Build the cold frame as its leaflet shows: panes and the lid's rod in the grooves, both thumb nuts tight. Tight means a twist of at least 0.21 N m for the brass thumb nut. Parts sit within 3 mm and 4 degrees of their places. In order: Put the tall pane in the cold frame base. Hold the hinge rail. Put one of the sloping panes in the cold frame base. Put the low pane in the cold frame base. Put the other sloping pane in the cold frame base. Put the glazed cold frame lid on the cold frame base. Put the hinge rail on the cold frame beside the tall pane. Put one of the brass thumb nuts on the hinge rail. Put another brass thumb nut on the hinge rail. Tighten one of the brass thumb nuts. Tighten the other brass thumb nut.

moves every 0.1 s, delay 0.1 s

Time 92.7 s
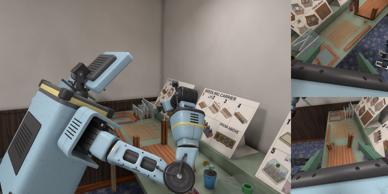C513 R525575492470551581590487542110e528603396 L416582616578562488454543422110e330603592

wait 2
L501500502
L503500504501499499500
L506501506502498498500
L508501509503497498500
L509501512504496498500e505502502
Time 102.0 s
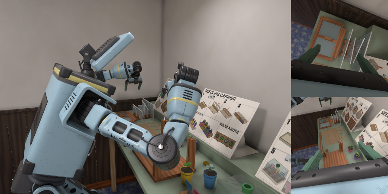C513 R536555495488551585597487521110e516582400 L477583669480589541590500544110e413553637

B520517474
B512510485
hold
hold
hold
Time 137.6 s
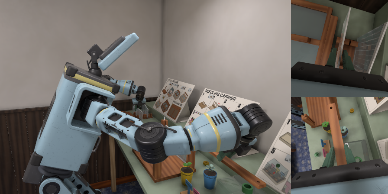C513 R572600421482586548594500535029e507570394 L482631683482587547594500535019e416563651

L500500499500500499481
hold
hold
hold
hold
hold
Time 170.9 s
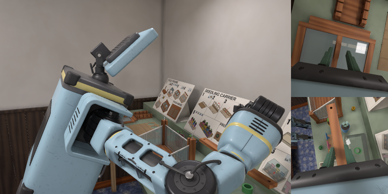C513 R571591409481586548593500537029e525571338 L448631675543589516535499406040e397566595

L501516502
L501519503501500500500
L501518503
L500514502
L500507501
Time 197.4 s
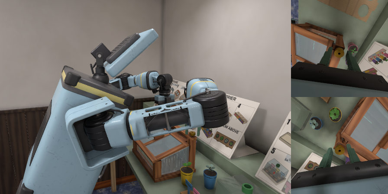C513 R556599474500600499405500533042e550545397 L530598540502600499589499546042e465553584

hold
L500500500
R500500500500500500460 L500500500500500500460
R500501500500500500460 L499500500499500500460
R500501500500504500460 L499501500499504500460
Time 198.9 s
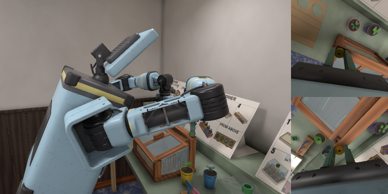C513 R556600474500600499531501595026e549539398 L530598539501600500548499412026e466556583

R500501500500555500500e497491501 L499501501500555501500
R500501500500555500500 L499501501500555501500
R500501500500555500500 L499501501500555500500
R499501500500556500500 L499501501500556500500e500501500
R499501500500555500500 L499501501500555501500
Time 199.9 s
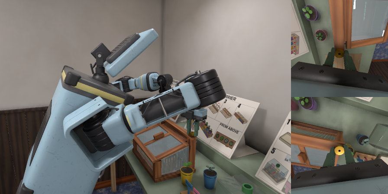C513 R556600474500600499567500426026e545530399 L529599539501600499400501502026e466559583

R499502500500555500500 L500501502500555500500
R499502500500555500500e493487506 L500501501500555500500e500499500
R499502501499555500500 L500501501501555500500
R498502501500555501500 L500501501500555500500
R498502501500554501500 L500501501500555500500
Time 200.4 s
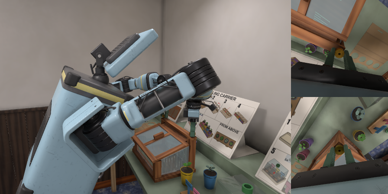C513 R556600474500600499470499405026e542523401 L529599539501600499452501587026e466559583

R498502501500551500500 L500501501500551500500
R498502501500540500500e499498502 L500501501500540500500
R499502501500526501500e504506499 L500501501500527500500
R499501501500513501500 L500501501500513500500
hold
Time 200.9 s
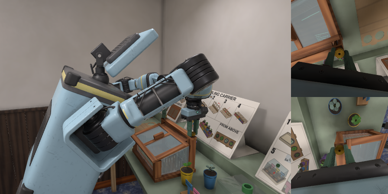C513 R556600474500600499414500449026e540520403 L529599539501600499523501597026e466560583

hold
R500500500500500500500
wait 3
R500500501500498500510 L500501501500498500510
R499501501500488500509e507512496 L500501501501488500509
R499501501500476500500 L500501501500476500500
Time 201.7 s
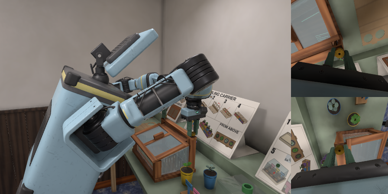C513 R556600474500600499413500450030e540520402 L529599540501600499523501597030e466560583

R500501499500462500500 L501499499500462500500
R500500500500451500500 L500499499500450500500
R500501500500447500500 L500500500500446500500
R500500500500445500500 L500500500500445500500
R500500500500445500500 L500500500500445500500e500497500
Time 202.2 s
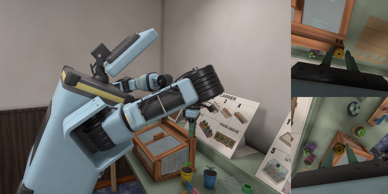C513 R556600474500600499470499405035e544528400 L529599540501600499451501587035e466560583

R501501500500446500500 L500500500500445500500
R500501500500446500500e503507500 L500500500500444500500
R500500500500445500500 L500500500500444500500
R500500500500445500500 L500500500500445500500
R500501500500446500500 L500501500500445500500
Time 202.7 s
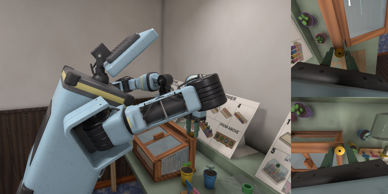C513 R555600474500600499567499426035e547533398 L529599540501600499400501500035e466559583

R500500500500446500500 L500501500500445500500e500496500
R500500500500445500500 L500500500501445500500
R500500499500445500500e502506500 L500499500501444500500
R500500500500446500500 L500500500500445499500
R500500500500446500500 L500500500500445499500
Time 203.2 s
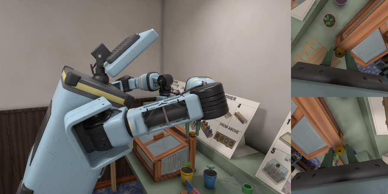C513 R556600474500600499598500519035e549539397 L529599540500600500449500414035e466558583

R500501500500446500500 L500501500500445500500
R501500500500446500500e501505498 L500500500500445500500
R500501500500445500500 L500500500500445500500
R500500500500445500500 L500499500500445500500
R500501500500445500500 L500501500500444500500e498495501
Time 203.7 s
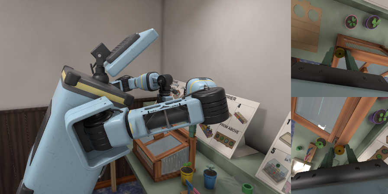C513 R556600474500600499534501594035e550542397 L529599540501600499549499413035e466557583

R501500500500445500500 L500500500500444500500
R500500500499446500500e501504501 L500500500500445500500
R500500500500446500500 L500500500500445500500
R500500500500447500500 L500500500500447500500
R500501499500457500500e501504501 L500500500500456500500
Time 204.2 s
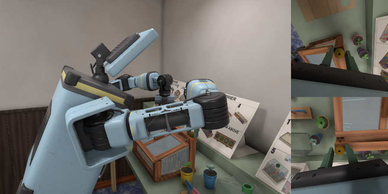C513 R556600474500600499437501577035e551546397 L529599540501600499600499498035e465555583

R500500500500471500465 L500500500500470500465
R500500500500495500500 L499500500500495501500
R500500500500518500500 L500500500500519501500
R500501500500538500500 L500500500500538500500e501499499
R500501500500550500500 L500500500500550500500
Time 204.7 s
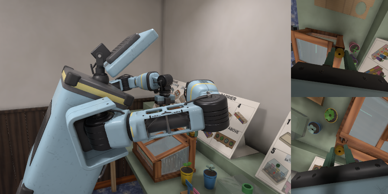C513 R556601474500600499416500554027e551547397 L529599540501600499595500530027e466556583

R500501500500555500500e499491501 L499500500500555500500
R500501500500555500500 L499500500500555500500
R500501500500555500500 L499500500500555501500e500501500
R500501500500555500500 L499500500500555501500
R500501500500555500500 L499500500500555501500
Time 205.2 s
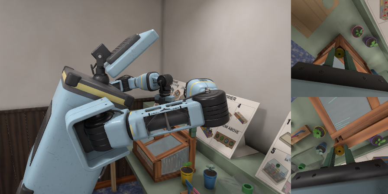C513 R555601474500600499500501600026e550544397 L530599540501600499577499436027e466557583

R500501500500555500500 L499500500500555501500
R500501500500555500500e498493499 L499500501500555500500
R500501499500555500500 L499500501500555500500
R500501499500556500500e497490500 L499500501500556500500
R500501499500556500500 L499500501500556501500e500499500
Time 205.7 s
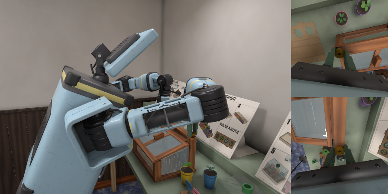C513 R556601474500600499586500551026e549540397 L530599539501600499483499401027e466558583

R500501499500555500500 L499500501500555501500
R499501499500555500500 L499500501500555500500
R499501500500555500500 L499500502500555500500
R499501500499555500500e497491503 L499500502500555500500
R499501500499556501500 L499500502501555500500
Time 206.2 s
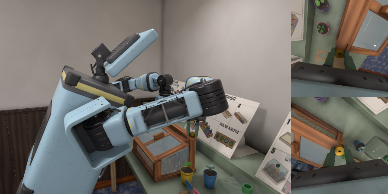C513 R556601474500600500587500451026e548536398 L529599539501600499406500465027e466559583

R499501500500555501500e496489502 L500500502501554500500
R499501500500554500500 L500500501500555500500
R499501500500555500500 L500500501500556500500
R498501500500555500500 L499500501500555500500
R498501500500555500500e494487504 L499500501500555500500e500498500
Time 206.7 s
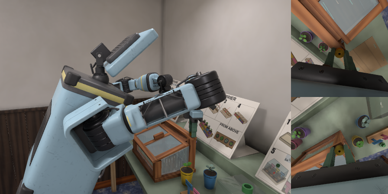C513 R556601474500600499501499400026e546530399 L529599539501600499423501563026e466560583

R498501501500555500500 L499500501501555500500
R498501501500554500500 L500500501500554500500
R499501501500543501500 L500500501500544501500
R499501501500531501500 L500500501501531500500
R499501501500517500500 L500500501500517500500
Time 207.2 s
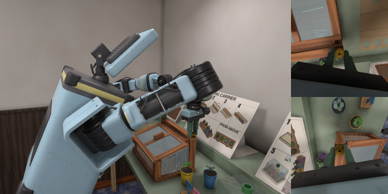C513 R556601474500600499418500443026e543525401 L529599539501600499509501600026e466561583

hold
hold
hold
R500500500500500500500
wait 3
R499500501500488500510 L499500501501488500510
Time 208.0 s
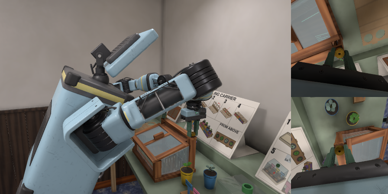C513 R556601474500600499410500456026e542524401 L529599539501600499524501597026e466561583

R499501501500474500509 L499500501501474500509
R499501500500461500500 L500500501500460500500
R500500500500450500500 L500500500500450500500
R500500500500446500500 L500500499500446500500
R501500500500445500500e504509498 L500500499500445500500
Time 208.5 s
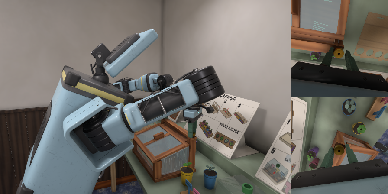C513 R555601474500600499456499410035e544528400 L529599540501600499459501591035e466561583

R501500500500445500500 L500500500500445500500
R500500500500445500500 L500500500500445500500e500496500
R500501500500445500500 L500500500500445500500
R500500500500445500500 L500500500500445500500
R500499500500445500500e503508499 L500500500500445500500
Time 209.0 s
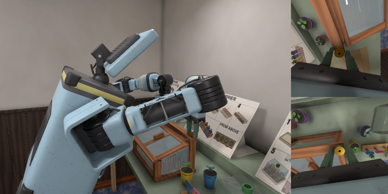C513 R556601474500600499555499417035e547534398 L529599540500600499401501511035e466560583

R500500500500444500500 L500500500500444500500
R500500500500445500500 L500500500500445500500
R500501499500446500500e502507497 L500500500501446500500
R500500500500445500500 L500500500501445500500
R500500500500444500500 L500500500500444499500e498494501
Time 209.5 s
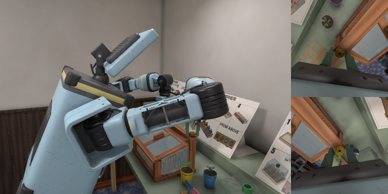C513 R556601474500600499600500506035e549538397 L529599540500600500440500420035e466559583

R500500500500445500500 L500500500500445499500
R500499500500446500500 L500499500500445500500
R500500500500445500500e501506500 L500500500500445500500
R501500500500445500500 L500500500500445500500
R500500500500445500500 L500500500500445500500
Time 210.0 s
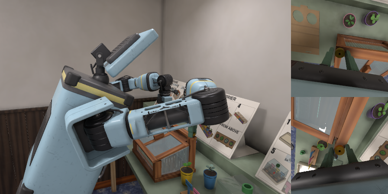C513 R556601474500600499545501589035e550543397 L529599540501600499539499408035e466558583

R500500500500445500500e501504499 L500500500500445500500
R500500500500445500500 L500500500500445500500
R500500500499444500500 L500500500500444500500
R500501500499445500500 L500500500500445500500e500496500
R500500500500447500500 L500500500500447500500
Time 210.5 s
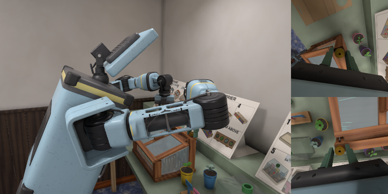C513 R556601474500600499445501584035e550546397 L529599540501600499599499488035e466557583

R500500500500456500500e500501499 L500500500500456500500
R500500500500470500465 L500499500500470500465
R500500500500495500500 L500500500500495500500
R500501500500519500500 L500502500500519501500
R500500500500538500500 L500501500500538501500
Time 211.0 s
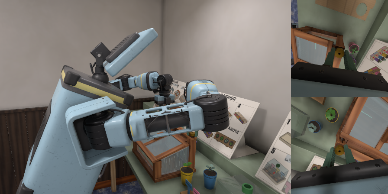C513 R556601474500600499413500549027e551547397 L529598540501600499594499535027e465555583

R500500500500549500500 L500501500500550500500
R500500500500554500500e499494501 L500501500500556500500
R500500500500555500500 L499501500500556500500
R500500500500556500500e499492500 L499501500500556500500
R500500500500556500500 L499501500500556501500
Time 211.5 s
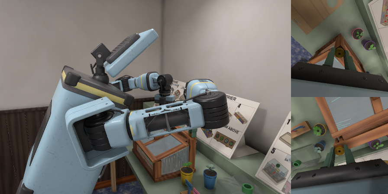C513 R555601474500600499489501599027e550545397 L530598540501600499583499445027e466557583

R500500500500555500500 L499501500500555501500e500500500
R500500500500555500500 L499501500500556500500
R500500499500555500500e498492501 L499501501500556500500
R500500499500555500500 L499501501500555501500
R500500499500555500500 L499501501500555501500
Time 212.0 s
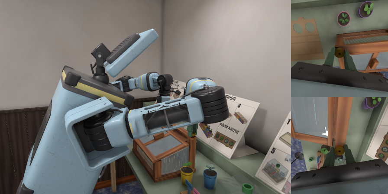C513 R556601474500600499581501559027e549541397 L530599539501600499494499400027e466558583

R500500499500555500500e498493500 L499501501500556500500
R500500499500555500500 L499501501500556500500
R500501499500555500500e497490502 L499502501500555500500
R499501499499555500500 L499502502500556500500
R499501500499555500500 L499502502501556500500e500500500
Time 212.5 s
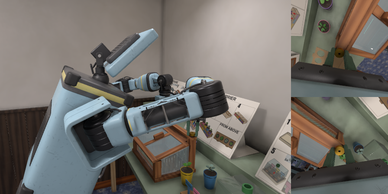C513 R556601474500600500592500460027e548537398 L530599539501600499411500455027e466560583

R499501500499555500500 L499502502501555500500
R499501500500555500500 L500502502500555500500
R499501500500555500500e496490501 L500502501500556501500
R499501500500555500500 L500502501501556500500
R499501500500555501500 L500502501501556500500
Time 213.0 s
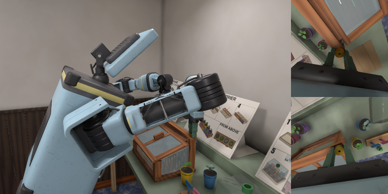C513 R556601474500600499512499401027e546532398 L529599539501600499416501555027e466560583

R499501500500555501500e495488504 L500501501500555500500e500499500
R499501501500555501500 L500501501500555500500
R499501501500554500500 L500502501500554500500
R499501501500544500500 L500501501500544500500
R499501501500531500500 L500501501500532500500
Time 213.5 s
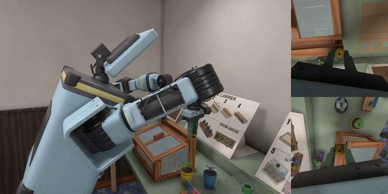C513 R556601474500600499422500438027e544526400 L529599539501600499502501600027e466561583

R499501501500517501500 L500501501500517500500
hold
hold
R500500500500500500500 L500501501500500500500
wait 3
R499500501500487500510 L500501501500488500510
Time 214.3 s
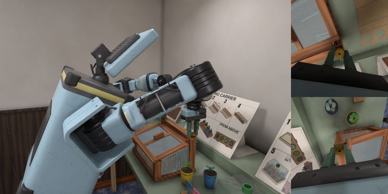C513 R556601474500600499410500457027e543525401 L529599539501600499524501597027e466561583

R499501501500474500508 L500501501500475500508
R499501501500461500500 L500501500500461500500
R500500500500450500500 L500500500500451500500
R501500500500446500500 L500500499500446500500
R501500500500446500500e504509499 L500500500500445500500
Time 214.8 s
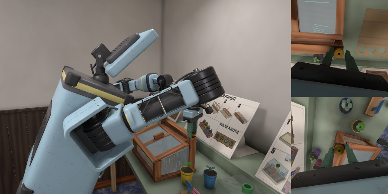C513 R555601474500600499447499415035e545529399 L529599540501600499469501595035e466562583

R500500500500445500500 L500500500500445500500
R500500500500444500500 L500500500500445500500e500496500
R500500500500445500500 L500501500500445500500
R500500499500445500500 L500500500500445500500
R500500500500445500500e502506498 L500500500500445500500
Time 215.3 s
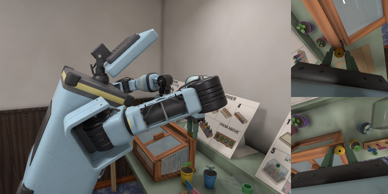C513 R556601474500600499546499411035e547535398 L529599540501600499402501521035e466561583

R500500500500445500500 L500500500500445500500
R500500500500445500500 L500500500500444499500
R500501500500446500500 L501500500500445500500
R500500500501445500500e502506499 L501500500500445500500e500496500
R500500500500444500500 L500500500500445500500
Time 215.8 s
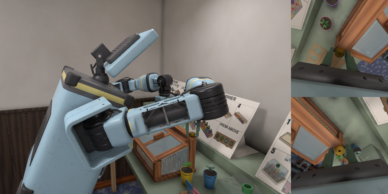C513 R556601474500600499600500495035e549540398 L529599540501600499432500426035e466561583

R500500500500445500500 L499500500500445500500
R500500500500445500500 L499501500500445500500
R500501499500445500500e501507500 L500501500501445500500
R500500500500445500500 L500500500501445500500
R500500500500445500500 L500499500500444500500
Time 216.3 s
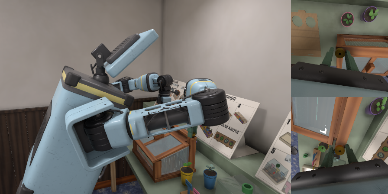C513 R555601474500600499554501584035e550543397 L529599540501600499529499404035e466559583

R500501500500446500500e501504499 L500501500500445500500
R500500500500445500500 L500500500500445500500e500497500
R500499500499445500500 L500500500500445500500
R500500500499445500500 L500500500500446500500
R500501500500447500500 L500500500500447500500
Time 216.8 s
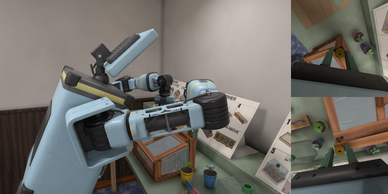C513 R555601474500600499455501589035e551546397 L529599540501600499598499478035e466558583

R501500500500456500500 L500500500500456500500e498495501
R500500500500471500465 L500500500500471500465
R500500500500495500500 L500500500500495500500
R500501500500518500500e499495499 L500501500500518500500
R500501500500538500500 L500501500500538500500
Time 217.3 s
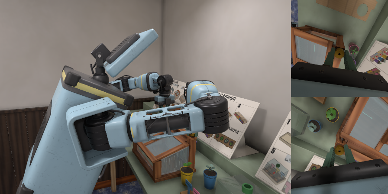C513 R556601474500600499411500546027e551549397 L529599540501600499592499539027e466557583

R500501500500550500500 L500501500500550500500
R500501500500554500500 L500501500500554500500
R500501500500555500500e499495500 L499501500500555500500
R500501500500556500500 L499501500500556500500
R500501500500556500500e499492500 L499501500500556500500
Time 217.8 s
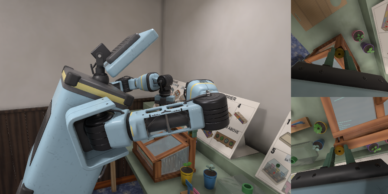C513 R556601474500600499479501598027e550546397 L530599540501600499589499454027e466559583

R500501500500555500500 L499501500500556500500
R500501500500555500500 L499501500500555501500
R500501500500556500500 L499501500500555501500e500499500
R500501499500555500500e498492501 L499501501500555500500
R500501500500555500500 L499501501500555500500
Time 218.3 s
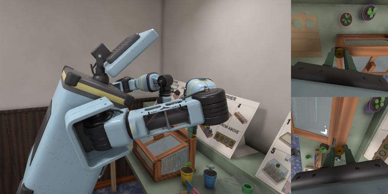C513 R556601474500600499574501567027e550543397 L530599539501600499504499400027e466559583

R500501500500555500500 L499501501500555500500
R500501499500555500500e498493500 L499501501500556501500
R500501499500555500500 L499501501500555501500
R499501500500555500500e497490502 L499501502500555500500
R499501500500555500500 L499501502500556500500
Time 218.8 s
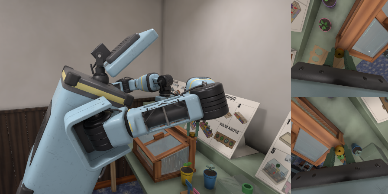C513 R556601474500600499595500470027e549538398 L530599539501600499416500446027e466560583

R499501500500554500500 L499501502500555500500
R499501500500555500500 L500501502501555500500
R499501500500556500500e496489503 L500501502501555500500
R499501500500555501500 L500501502500555500500
R499501500500555501500 L500501502500555500500e500498500
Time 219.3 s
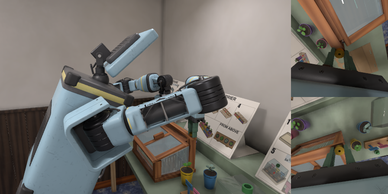C513 R556601474500600499521499402027e547533398 L529599539501600499411501546027e466562583

R499501500500555500500 L500501502500556500500
R499501501500555500500e495488504 L500501502500555500500
R499501501500553501500 L501501501500553500500
R499501501500543501500 L501501501500543500500
R499501501500532500500 L501501501500532500500
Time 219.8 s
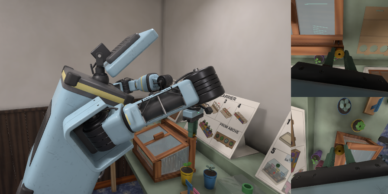C513 R556601474500600499427500431027e544528400 L529599539501600499494501600027e466562583

R499501501500517500500 L501501501500517500500
hold
hold
R500500500500500500500 L500500500500500500500
hold
hold
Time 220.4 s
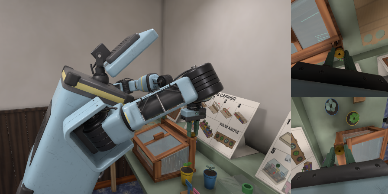C513 R556601474500600499410500456027e543526400 L529599539501600499524501597027e466562583

hold
R500501501500488500510 L501501501500488500510
R499501501500474500508 L501501501500475500508
R499501501500461500500 L500501500500461500500
R500500500500452500500 L500500500500450500500
R500500499500447500500 L500500500500446500500
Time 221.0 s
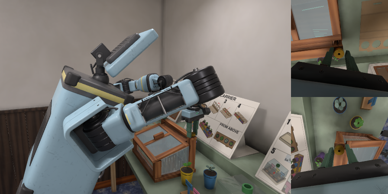C513 R556601474500600499431499428035e545528400 L529600540501600499489501599035e466562583

R500500499500446500500e504510497 L500500500500445500500
R500500500500446500500 L500500500500445500500
R500500501500445500500 L500499500500445500500e500496500
R501500500500446500500 L500500500500445500500
R501500500500446500500e502506498 L500500500501445500500
